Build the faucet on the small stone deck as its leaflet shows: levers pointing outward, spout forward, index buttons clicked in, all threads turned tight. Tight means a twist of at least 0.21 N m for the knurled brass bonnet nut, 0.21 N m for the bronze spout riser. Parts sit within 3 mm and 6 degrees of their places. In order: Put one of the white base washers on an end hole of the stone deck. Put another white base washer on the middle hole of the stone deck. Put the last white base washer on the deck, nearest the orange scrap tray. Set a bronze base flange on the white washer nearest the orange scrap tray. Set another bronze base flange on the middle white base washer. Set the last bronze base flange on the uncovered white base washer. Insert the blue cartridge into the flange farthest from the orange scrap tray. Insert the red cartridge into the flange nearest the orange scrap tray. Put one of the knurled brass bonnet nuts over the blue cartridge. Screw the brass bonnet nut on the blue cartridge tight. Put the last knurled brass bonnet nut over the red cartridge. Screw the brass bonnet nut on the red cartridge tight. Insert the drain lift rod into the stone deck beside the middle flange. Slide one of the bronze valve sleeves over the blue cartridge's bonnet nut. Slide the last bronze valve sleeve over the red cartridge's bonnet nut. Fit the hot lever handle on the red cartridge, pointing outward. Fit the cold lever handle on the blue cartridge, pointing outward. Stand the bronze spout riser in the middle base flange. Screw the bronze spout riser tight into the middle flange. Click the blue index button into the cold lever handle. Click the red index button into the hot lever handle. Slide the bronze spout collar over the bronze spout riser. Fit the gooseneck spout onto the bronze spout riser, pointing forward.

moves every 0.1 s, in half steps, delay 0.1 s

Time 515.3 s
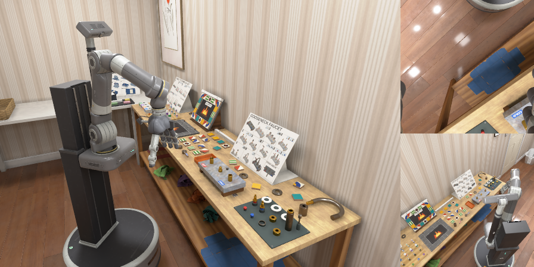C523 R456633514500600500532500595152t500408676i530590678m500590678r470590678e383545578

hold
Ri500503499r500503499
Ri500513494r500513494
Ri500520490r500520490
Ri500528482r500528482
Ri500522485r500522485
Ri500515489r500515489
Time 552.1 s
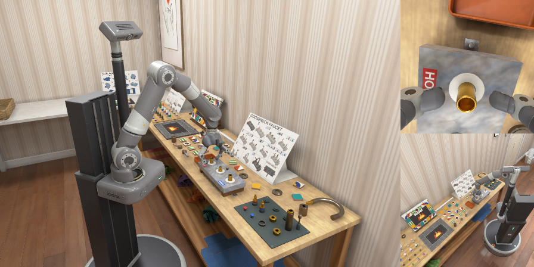C523 R514686595501600501585499552051t500462661i530624658m500536663r470624658e457555544

R542446487501454499500
R561470480500434497500
R574490478501420496500
R578500476501414493500
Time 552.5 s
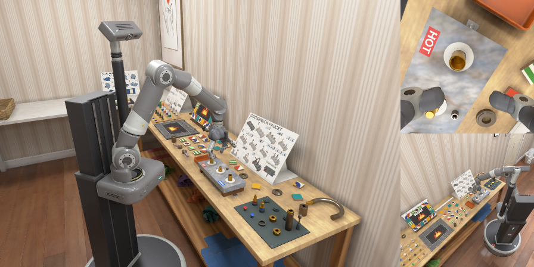C523 R524677592502600502558497582052t500461661i530623658m500536663r470625657e456554539

R580504475500414492500
R578516476500414492500
R578532476498412490500
R575552477498416490500
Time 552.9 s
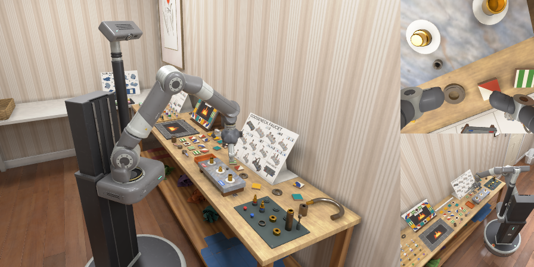C523 R542679587505600505494496600052t500461661i530623658m500536663r470625657e468559533

R570562480498424490500
R556560483498440490500
R539546487500456492500
R520524493500476494500
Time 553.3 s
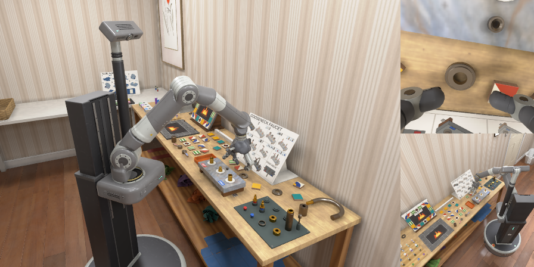C523 R556692582509599507444499583052t500461661i530623658m500536663r470625657e481570529

hold
hold
hold
R499512499
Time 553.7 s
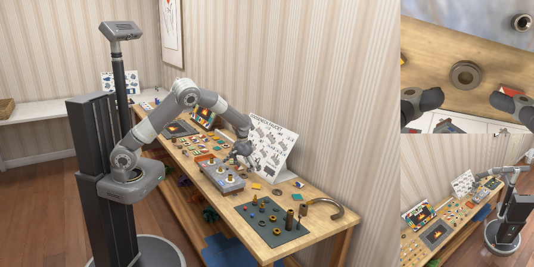C523 R558694582510599507439500579052t500461661i530623658m500536663r470625657e484572527

R500524497
R501538499
R500544500
R500538500
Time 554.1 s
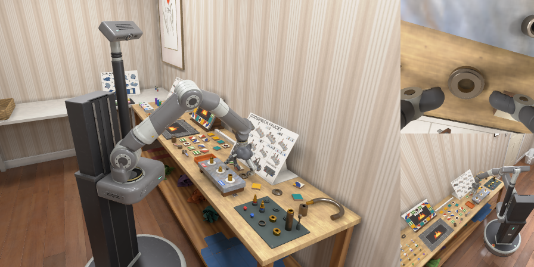C523 R558700582510599507439500579052t500461661i530623658m500536663r470625657e486574528

R500526497
R499512499
R499504501
hold
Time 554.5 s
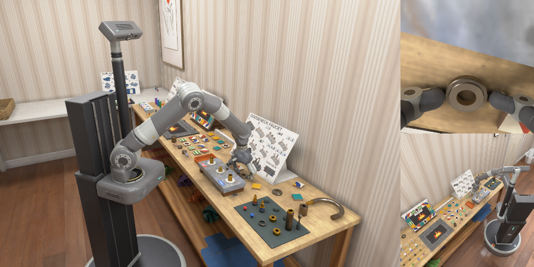C523 R558705581510599507439500579052t500461661i530623658m500536663r470625657e488577529

hold
R500500500t500506497m500495497
R500498500
hold
Rt500498501m500496499
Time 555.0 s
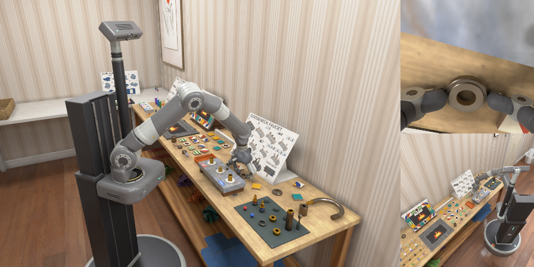C523 R558705581510599507439500579044t500465659i530623658m500532660r470625657e488577529

Rm500495500
Rm500495500
Rm500495500
Rt500503499i500501499m500497499
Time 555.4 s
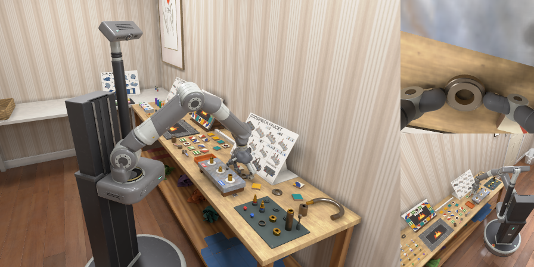C523 R558705582510599507439500579043t500462660i530623658m500528660r470625657e488577529

R500500500t500508497i500498502m500491496r500496503
Rt500512495i500494505m500485492r500493506
R500494500t500512495i500491507m500483492r500493506
R500486500t500513494i500491507m500482492r500492506
R500470500i500492506r500492506
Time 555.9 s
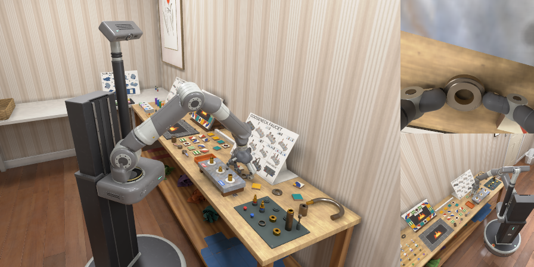C523 R558704582510599507439500579042t500463660i530618663m500528660r470619662e488576529

R500452500i500492505r500492506
R497426500i500493505m500482491r500492505
R490410502i500494504r500492505
R471410508i500494503r500493504
